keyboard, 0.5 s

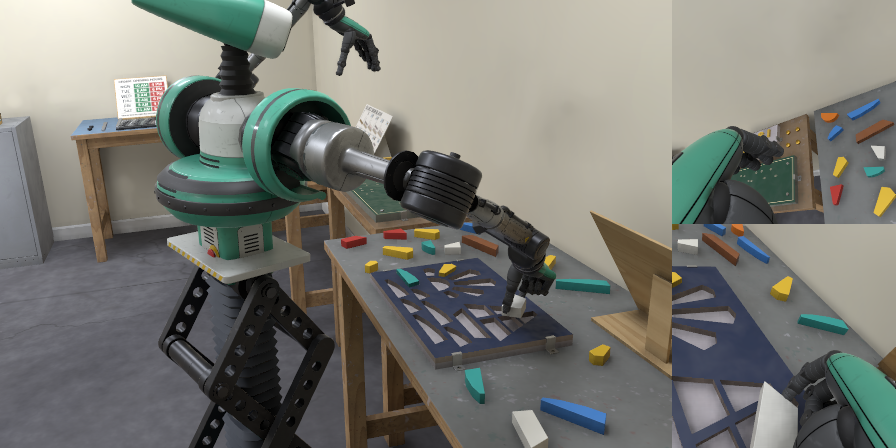R 343 606 1248, -19 96 19, 65 -2 76, 36, tips 15 11 125, 15 81 125, 6 44 68, -10 41 60, -21 40 55. L 49 163 1712, 0 100 0, -81 0 -59, 96, tips 15 12 123, 21 -106 124, 4 -106 125, -13 -107 122, -28 -104 102. Base. Camera 1522, -2 32 95, 100 5 0

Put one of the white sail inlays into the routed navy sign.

R> a51 f6 w51 q34 j1 x15
